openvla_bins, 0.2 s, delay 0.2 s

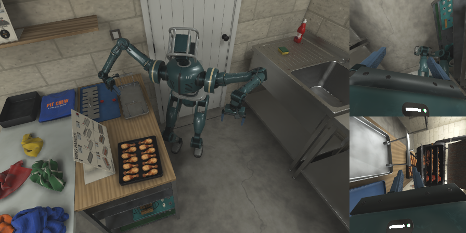R -432 -184 1571, 68 70 -25, 18 -48 -86, 24. L 358 30 1269, 6 68 73, -94 -20 26, 110. Base. Camera 1998, -6 -68 -73

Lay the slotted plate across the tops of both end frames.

105 129 139 143 92 124 56 128 128 128 128 128 128 255 128 128 128
